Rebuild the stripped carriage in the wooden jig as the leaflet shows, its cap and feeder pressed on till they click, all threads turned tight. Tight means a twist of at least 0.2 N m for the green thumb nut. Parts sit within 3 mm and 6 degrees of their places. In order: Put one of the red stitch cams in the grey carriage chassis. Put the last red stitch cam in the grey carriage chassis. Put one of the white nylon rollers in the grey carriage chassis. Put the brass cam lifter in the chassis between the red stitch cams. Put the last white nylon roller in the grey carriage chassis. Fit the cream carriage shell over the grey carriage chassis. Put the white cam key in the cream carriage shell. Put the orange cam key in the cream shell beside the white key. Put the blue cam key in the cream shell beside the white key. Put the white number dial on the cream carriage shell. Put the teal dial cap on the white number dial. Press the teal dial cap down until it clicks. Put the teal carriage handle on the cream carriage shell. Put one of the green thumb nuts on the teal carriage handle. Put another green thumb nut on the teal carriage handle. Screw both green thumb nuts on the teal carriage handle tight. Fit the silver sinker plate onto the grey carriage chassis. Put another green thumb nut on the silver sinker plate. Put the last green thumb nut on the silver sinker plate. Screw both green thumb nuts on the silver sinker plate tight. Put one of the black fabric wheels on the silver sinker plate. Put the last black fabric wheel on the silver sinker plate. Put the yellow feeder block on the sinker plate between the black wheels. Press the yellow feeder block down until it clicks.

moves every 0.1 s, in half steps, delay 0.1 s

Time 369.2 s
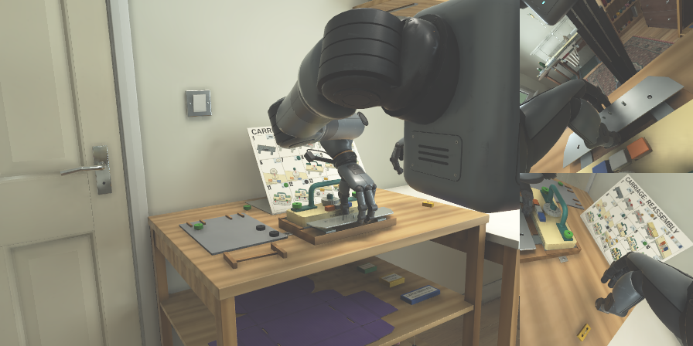C510 R614556556500600500414500551032t517523624i526570625m506571625r487540566e669516464 L560575499502600499456502590051t517491623i526424625m506424625r486457556e517511446

L500508500
L500508500
L500506500
hold
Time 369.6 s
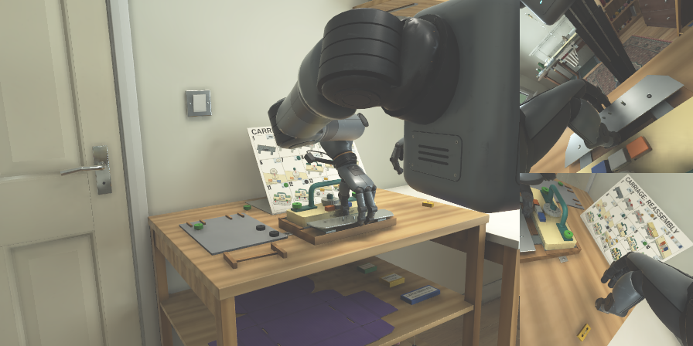C510 R614556556500600500414500551032t517523624i526570625m506571625r487540566e669516464 L560575499503600499457502590051t517491623i526424625m506424625r486457556e517511446

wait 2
L500498500
L500494500
L500494500
hold
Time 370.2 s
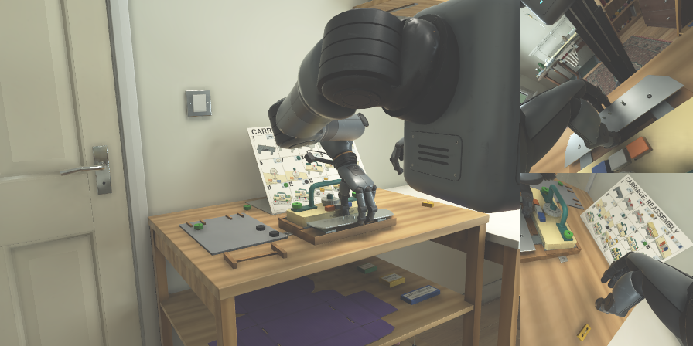C510 R614556556500600500414500551032t517523624i526570625m506571625r487540566e669516464 L560575499503600499457502590051t517491623i526424625m506424625r486457556e517511446

L500500500
hold
hold
L500500500500498500500
hold
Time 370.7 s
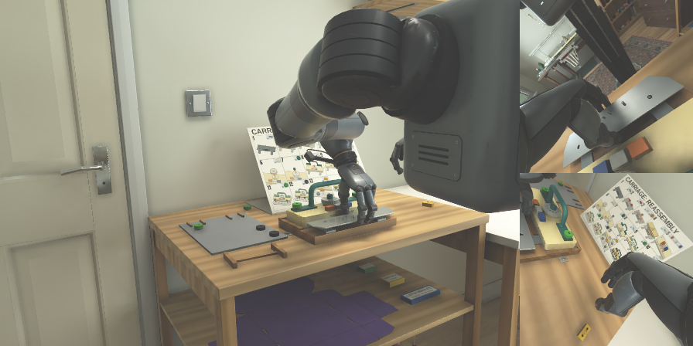C510 R614556556500600500414500551032t517523624i526570625m506571625r487540566e669516464 L560575499503600499457502590051t517491623i526424625m506424625r486457556e517511446

L500506500
L500508500
L500508500
L500506500
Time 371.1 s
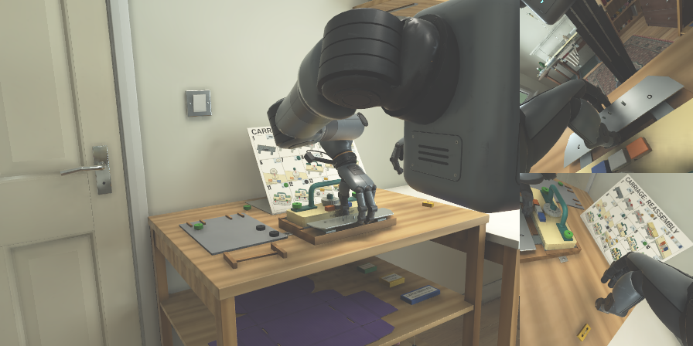C510 R614556556500600500414500551032t517523624i526570625m506571625r487540566e669516464 L560575499503600499456502590051t517491623i526424625m506424625r486457556e517511446

hold
hold
L499502498500498500500
hold
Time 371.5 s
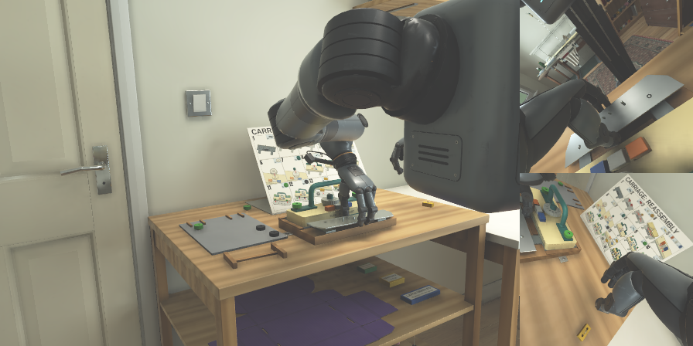C510 R614556556500600500414500551032t517523624i526570625m506571625r487540566e669516464 L560576499503600499456502590051t517491623i526424625m506424625r486457556e517511446

hold
L502502499
L502504499
hold
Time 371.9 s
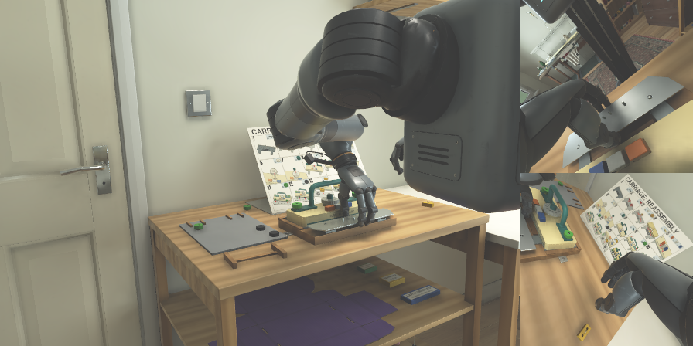C510 R614556556500600500414500551032t517523624i526570625m506571625r487540566e669516464 L560576499503600499455502589051t517491623i526424625m506424625r486457556e517512446

hold
L500502500
hold
hold
L500502500
L500504500
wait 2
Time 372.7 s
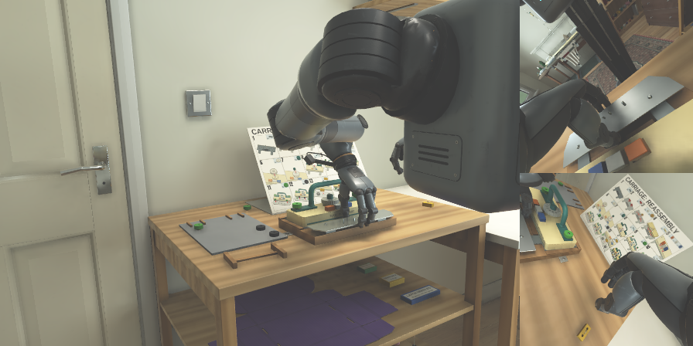C510 R614556556500600500414500551032t517523624i526570625m506571625r487540566e669516464 L560577499503600499455502589051t517491623i526424625m506424625r486457556e517512446

L500504500t500485499i500507499m500508497
Lt500495500i500502500m500503499
Lt500501500i500499500m500499500
Lt500501500i500499500m500499500
Lt500502500i500498500m500498500
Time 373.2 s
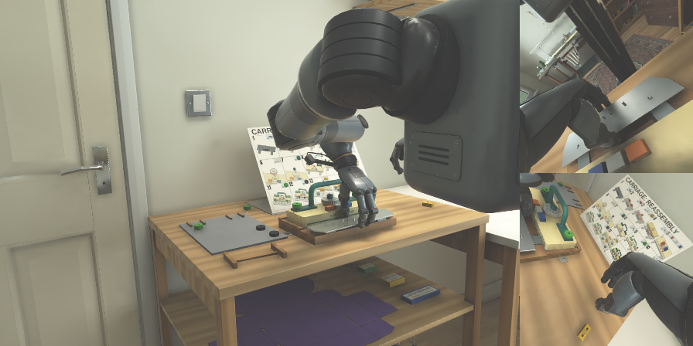C510 R614556556500600500414500551032t517523624i526570625m506571625r487540566e669516464 L560577499503600499455502589052t517492623i526423625m506423624r486457556e517512446

Lt500502500i500498500m500498500
hold
Lt500502500
Lt500503500
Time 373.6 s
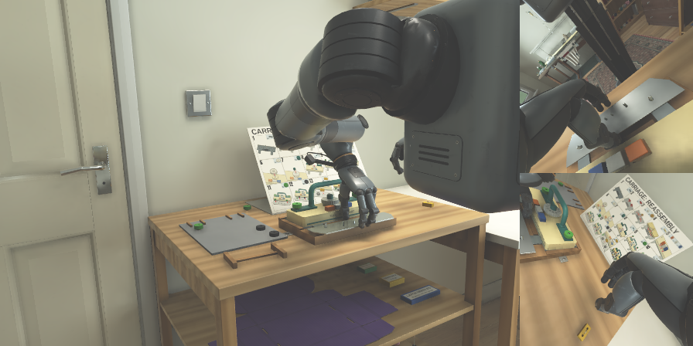C510 R614556556500600500414500551032t517523624i526570625m506571625r487540566e669516464 L560577499503600499455502589056t517493623i526421625m506421624r486457556e517512446

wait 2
L496478500499494498500t500503500
L491456500500486500500
L484458499500476500500t500499500i500497500m500497500r500501503e451480491
L480474497499468498500t500495500r500502506
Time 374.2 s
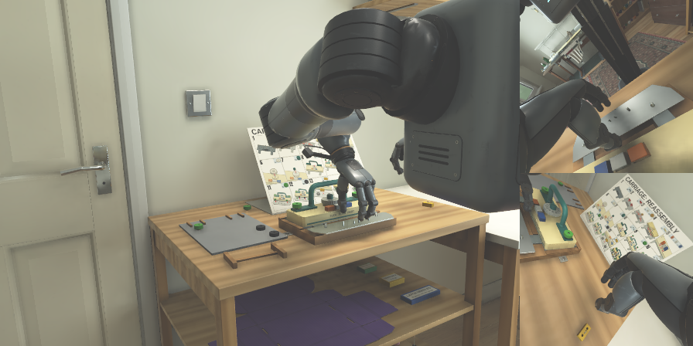C510 R614556556500600500414500551032t517523624i526570625m506571625r487540566e669516464 L559571499502600500449501586059t517496623i527420625m506421624r486457556e513511445

L477484498499464498500t500494500r500503507
L478488500500462500500r500501506
L479492499500464500500r500500504
L479492499500464500500
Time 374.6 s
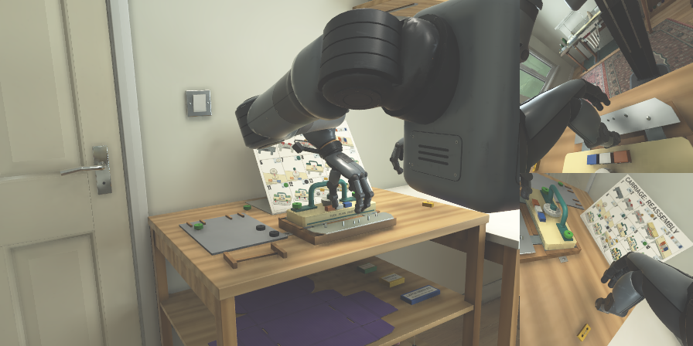C510 R613556556500600500414500551032t517523624i526570625m506571625r487540566e669516464 L554566499502600501428501569056t517490623i527418625m506418624r487460565e502510441

L478492500499464498500t500499500
L478490500499464498500r500500501
L479492497500464500500e456494471
L479492499502464499500e456490471
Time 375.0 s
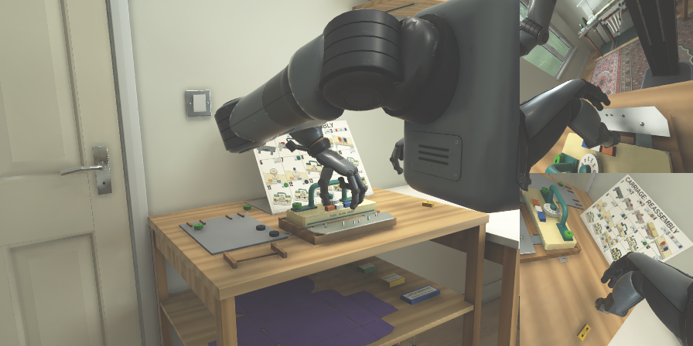C510 R614556556500600500414500551032t517523624i526570625m506571625r487540566e669516464 L549564499502600501412501547055t517490623i527418625m506418624r487459566e493511436

L478492500500464500500
L478490500499464498500
L478490500499464498500
L477492498500464500500
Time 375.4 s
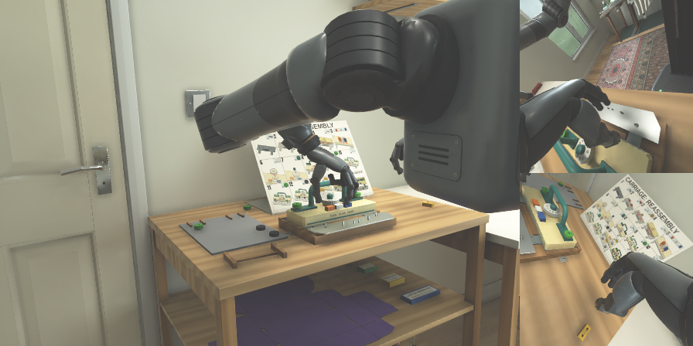C510 R614556556500600500414500551032t517523624i526570625m506571625r487540566e669516464 L545562499502600501402501521055t517490623i527418625m506418624r487459567e484510429

L477492498500464500500
L478492500502464499500
L478490500502464499500
L479492497500464500500
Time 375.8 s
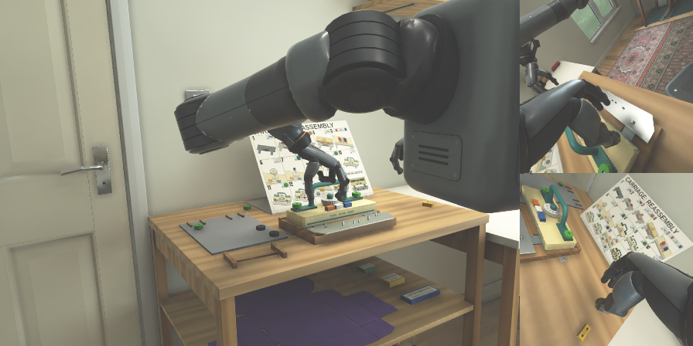C510 R614556556500600500414500551032t517523624i526570625m506571625r487540566e669516464 L540559499501600501400501494055t517490623i527418625m506418624r487459567e477509422

L479492499500464500500e473480469
L478492500499464498500
L478490500499464498500
L477490498500464500500
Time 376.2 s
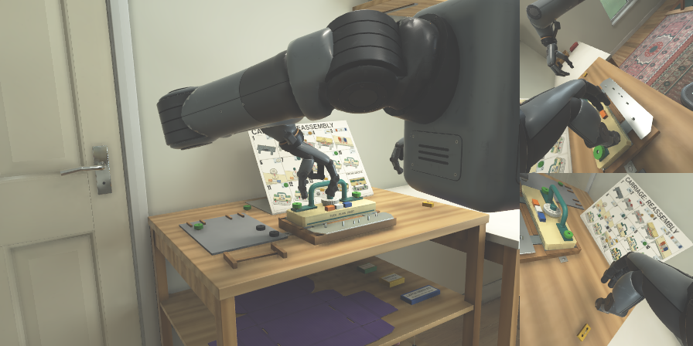C510 R614556556500600500414500551032t517523624i526570625m506571625r487540566e669516464 L535557499501600501406501467055t517489623i527418625m506418624r487459567e472506415

L477490498500464500500
L479492499500464500500
L479492499500464500500
L478492500500464500500
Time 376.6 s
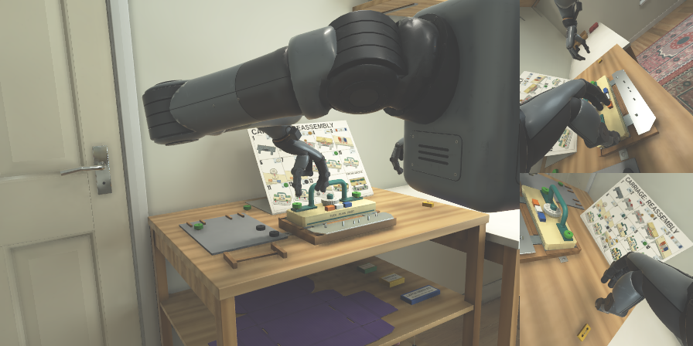C510 R613556556500600500414500551032t517523624i526570625m506571625r487540566e669516464 L530555499500600501418500442055t517489623i527418625m506418624r487459567e468504409

L478492500500464500500
L477492498500464500500
L479490497502464499500
L479490499502464499500e491484482
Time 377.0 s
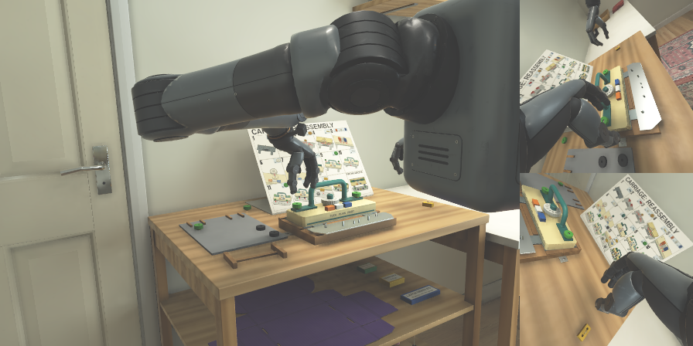C510 R614556556500600500414500551032t517523624i526570625m506571625r487540566e669516464 L525552498500600501437500422055t517489623i527418625m506418624r487459567e465502404

L478492500500464500500
L478492500499464498500
L478492500499464498500
L478494500500464500500
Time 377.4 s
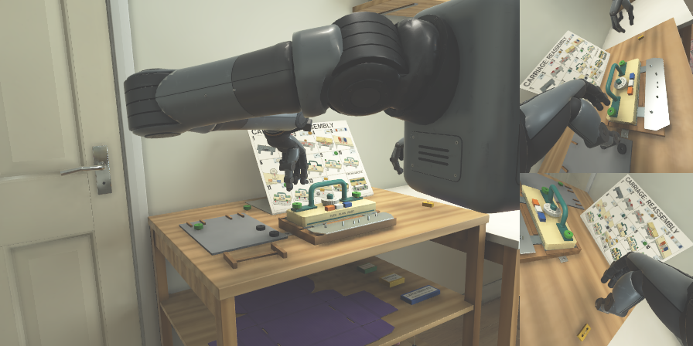C510 R614556556500600500414500551032t517523624i526570625m506571625r487540566e669516464 L520550499500600501461501408055t517489623i527418625m506418624r487459567e463500400

L481508498498466501500
L484520499498472501500
L491516500500484500500
L496508500
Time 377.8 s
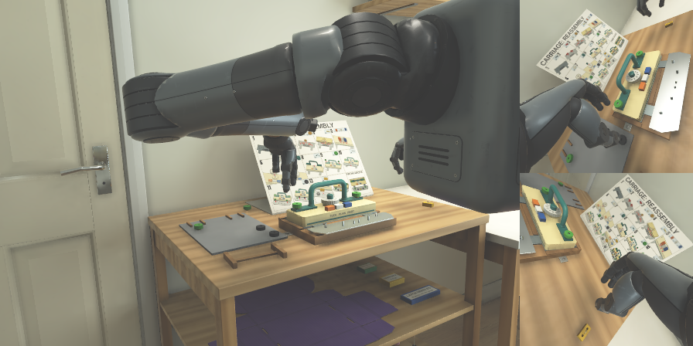C510 R614556556500600500414500551032t517523624i526570625m506571625r487540566e669516464 L516551499500600500483500401055t517489623i527418625m506418624r487459567e463501399

hold
hold
B501500500
B509500500
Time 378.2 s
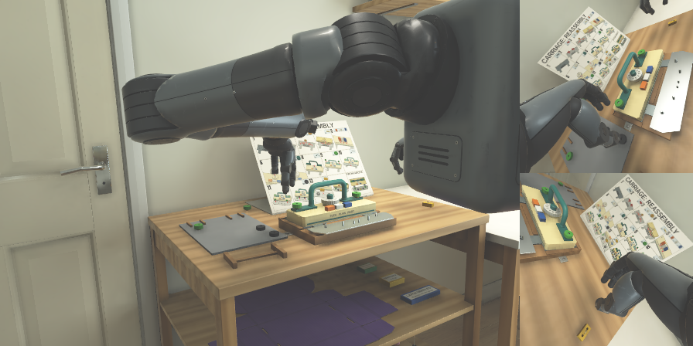C510 R614556556500600500414500551032t517523624i526570625m506571625r487540566e669516464 L516552499500600500484500401055t517489623i527418625m506418624r487459567e463502398

B522500500
B536500500
L498510510 B546500499
R498510510 B550500499
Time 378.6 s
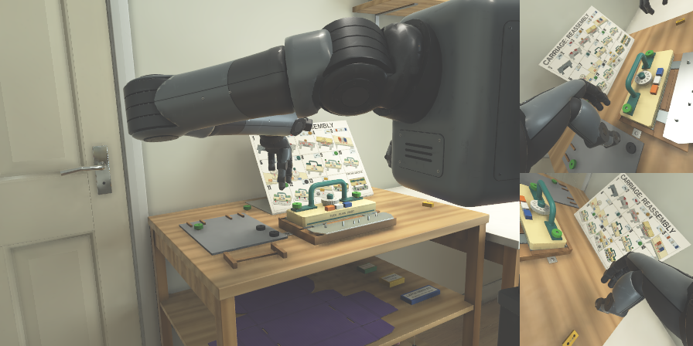C510 R612555563500600501414500551032t517523624i526570625m506571625r487540566e667516473 L514551506500600501484501401055t517489623i527418625m506418624r487459567e461502407

B547500500
B538500500
B524500500
hold
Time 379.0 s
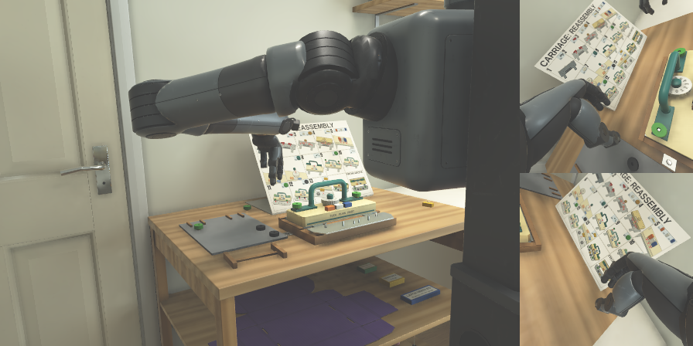C510 R607557586500600499414500551032t517523624i526570625m506571625r487540566e663516492 L509552528500600500484500401055t517489623i527418625m506418624r487459567e456502426

hold
hold
hold
hold
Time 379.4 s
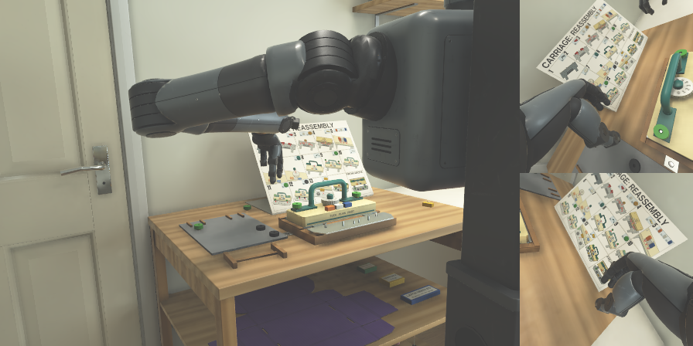C510 R607555585500600500414500551032t517523624i526570625m506571625r487540566e662516494 L509551528500600500484500401055t517489623i527418625m506418624r487459567e456502428

hold
hold
hold
hold
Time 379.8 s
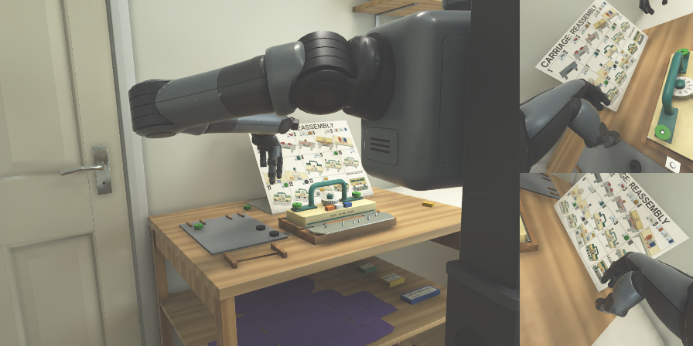C510 R607556586500600500414500551032t517523624i526570625m506571625r487540566e662516494 L509552528500600500484500401055t517489623i527418625m506418624r487459567e456502428

hold
R506504477 L484516522500498500500t500496500i500504500m500504500
R513504451 L465530542500496500500t500490500i499509500m500509500
R521502431 L452540556500494500500t500497500i500501500m500501500
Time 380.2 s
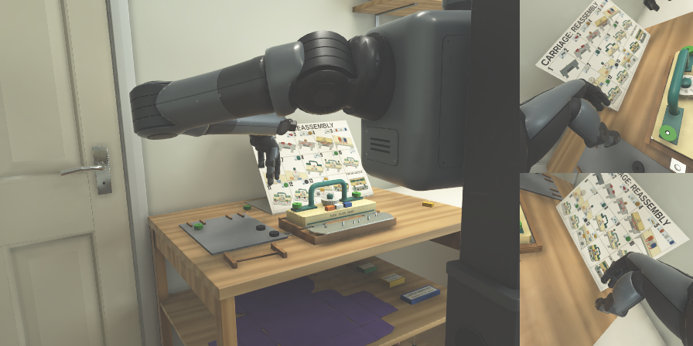C510 R607556582500600500414500551032t517523624i526570625m506571625r487540566e664517493 L506554531500600500485500401051t517487624i527420625m506420624r487459567e456503429

R523500421 L446544566501492502500t500492499i500503499m500503499r500500499
R524502414498502501500 L443548574501492502500t500498500i500505500m500504500r500501500
R524504414 L445548577503492501500t500497500i500505500m500504500
R521504422 L447550581503492501500t500498500i500504500m500504500
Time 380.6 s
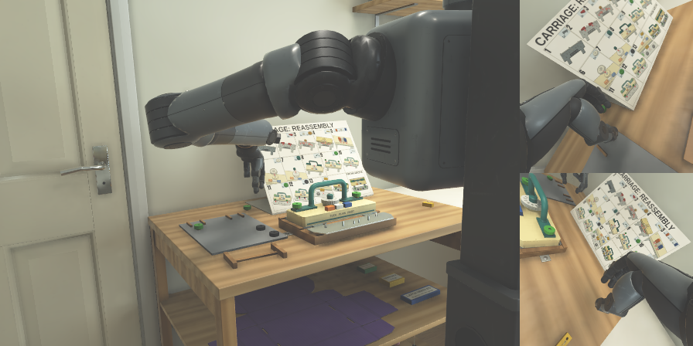C510 R612556565500600501414500552032t517523624i526570625m506571625r487540566e679519481 L495563546500600499490499401038t517481623i526426625m506426624r487460566e460508437

R515502436 L457548583501492502500t500494499r500500499
R509502464 L475544580501492502500t500499500m500501500r500499500
L492538573503492501500t500498500i500502500m500501500e552508563
R500502500 L502534553503494501500t501493499i500505499m500504499r500500498
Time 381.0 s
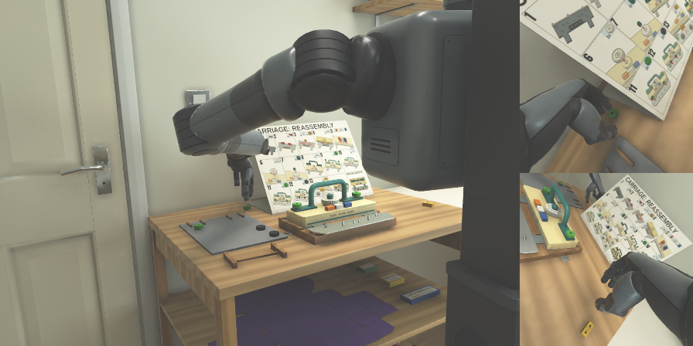C510 R615556554500600500414500552032t517523624i526570625m506571625r487540566e688518471 L488573563501600499496499400032t517477623i526429625m506428624r487460566e470513450

L505530531t500499500i500501500m500501500r500501500
L503518514t500503501i500498501m500499501r500500501
Li500497501m500498501
L500502500
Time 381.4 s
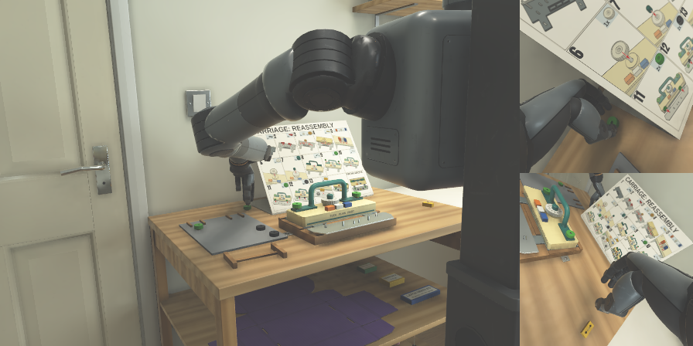C510 R615556554500600500414500552032t517523624i526570625m506571625r487540566e688517471 L488578569500600499498499400031t517477623i526429625m506429625r487460566e478515457

hold
hold
hold
L494510501501498502500
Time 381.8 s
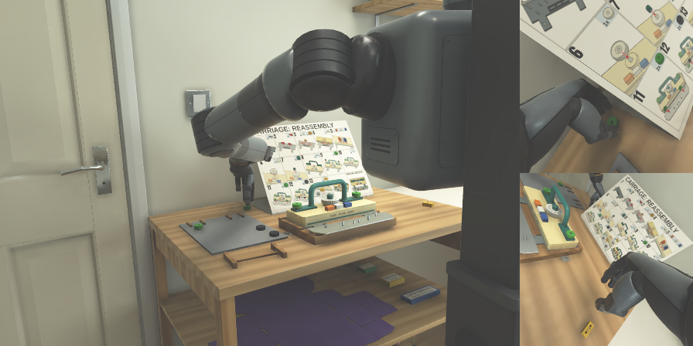C510 R615556554500600500414500552032t517523624i526570625m506571625r487540566e688517471 L488578569500600500498500400033t517478624i526429625m506429625r487459567e478515457

L489520501503498501500
L492526502
L495526503
L498522501
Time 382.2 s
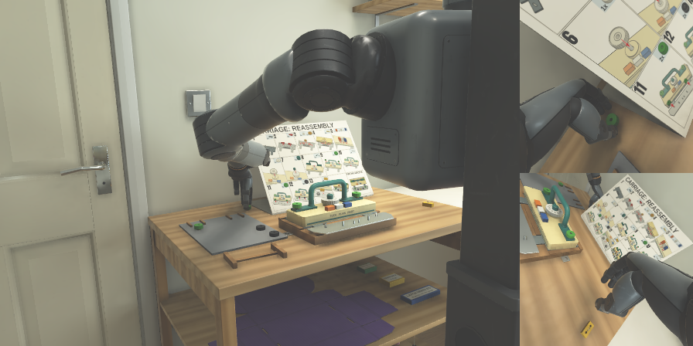C510 R615556554500600500414500552032t517523624i526570625m506571625r487540566e688517471 L487582569500600501499501400033t517478624i526429625m506429625r487459567e478516457

L500518500
hold
L500514500
hold
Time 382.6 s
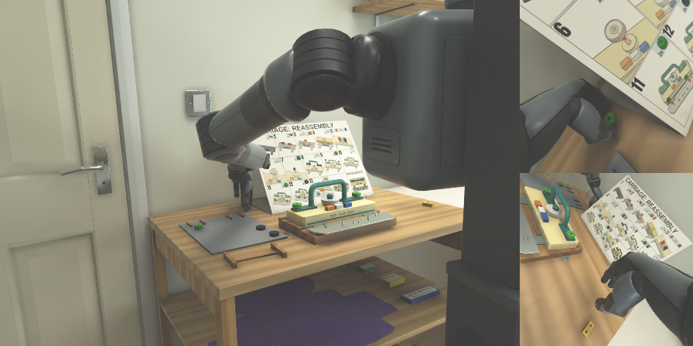C510 R615556554500600500414500552032t517523624i526570625m506571625r487540566e688517471 L487583569500600501499501400033t517478624i526429625m506429625r487459567e480517458

hold
L499514498t500496500i500504500m500503500
Lt500494500i499507500m500505500
Lt500494500m500505500
Lt501494500i499507500m500505500
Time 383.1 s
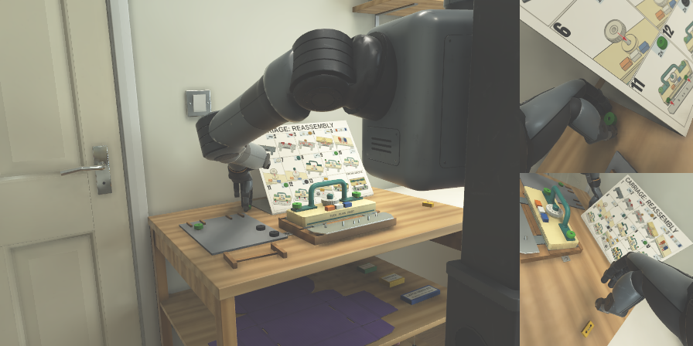C510 R615556554500600500414500552032t517523624i526570625m506571625r487540566e688517471 L487583569500600501499501400029t516477624i525432625m506431625r487459567e480517458

R499504503 Lt501493500i499507500m500505500
Li499507500m500505500
Lt501497499i500502499m500505500
Lm500505500
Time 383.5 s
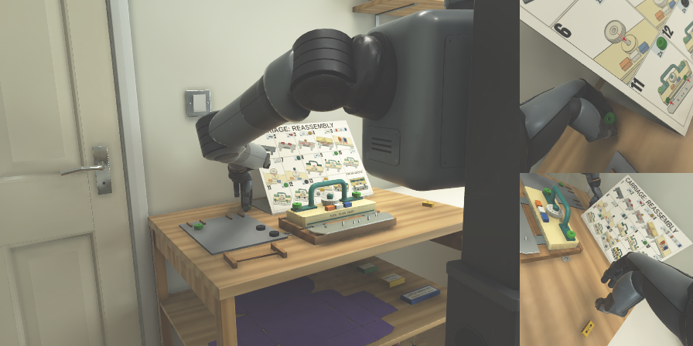C510 R615556554500600500414500552032t517523624i526570625m506571625r487540566e688517471 L487583569500600501499501400022t516476625i525438626m506437625r487459567e480517458

Lm500505500
Lm500506500
Lm500506500
Lt500493499i500503499m500501499
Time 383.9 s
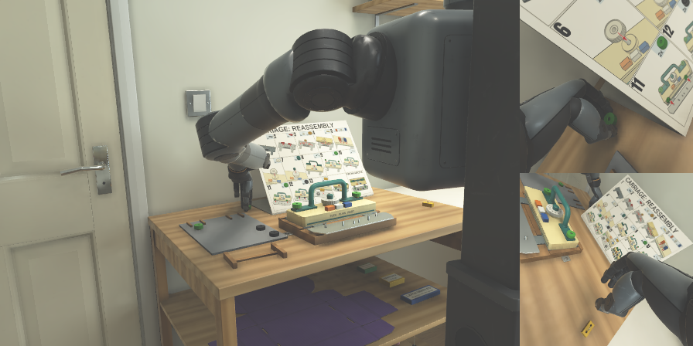C510 R615556554500600500414500552032t517523624i526570625m506571625r487540566e688517471 L487583569500600501499501400020t517477624i525439625m506443625r487459567e480517458

Lt501489498i500504499m500502498r500500498
Lt501485497i500506498m500503497r500500497
Lr500500497
Lm500504498r500500497
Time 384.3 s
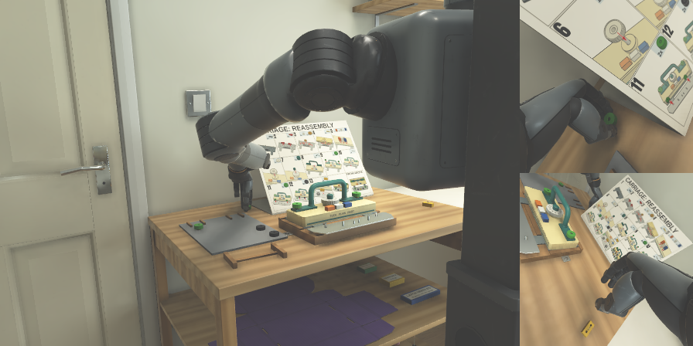C510 R615556554500600500414500552032t517523624i526570625m506571625r487540566e688517471 L487584569500600501499501400018t516477624i525440625m506444624r487459565e480517458

Lr500500497
Lr500500497
hold
L498512501r500500497
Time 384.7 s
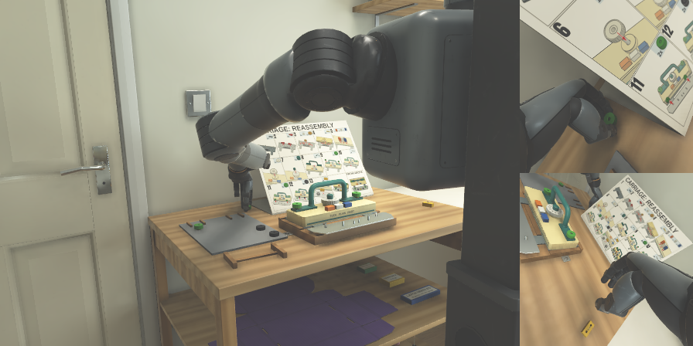C510 R615556554500600500414500552032t517523624i526570625m506571625r487540566e688517471 L487584569500600501499501400017t516476624i525440624m506445624r487459561e480517458

L498502501
L499488498
L495476487500502500500r500499498
L495470469500506500500t501491498i500505499m500503499
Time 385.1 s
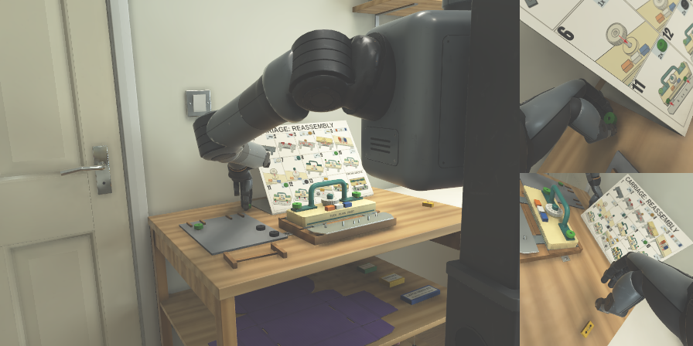C510 R615556554500600500414500552032t517523624i526570625m506571625r487540566e688518471 L487583569500600501499501400017t516475624i525439625m506444624r487459558e479517457

L501468445500512500500r500499499
L509466430499516498500t501490498r500499499
L528464423499518498500t501489498i499507498m500504498
L547460425499520498500t502488498e453466443
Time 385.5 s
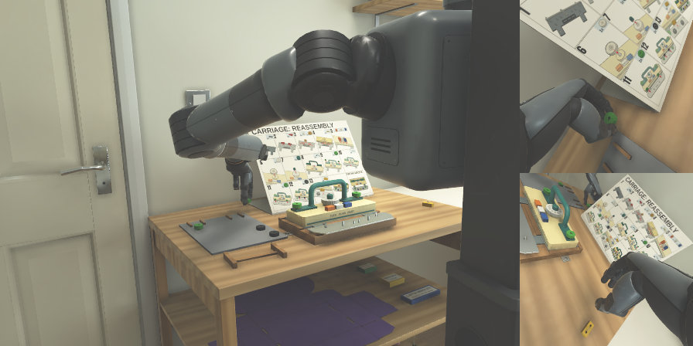C510 R615556554500600500414500552032t517523624i526570625m506571625r487540566e688517471 L488574557500600501489501401017t516475624i525439625m506444625r486458557e469514447

L566458435497520499500m500505498
L578458447497520499500
L587460456497520499500t501488497
L588460462497520499500
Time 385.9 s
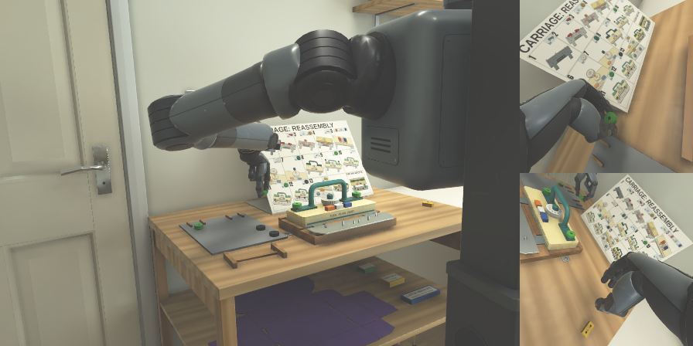C510 R615556554500600500414500551032t517523624i526570625m506571625r487540566e688517471 L502564543500600501475501403017t517475624i525439625m506444625r486458556e461509438

L589460464499520498500
L589460464499520498500
L589458464500520500500
L589458464498520501500e506484521
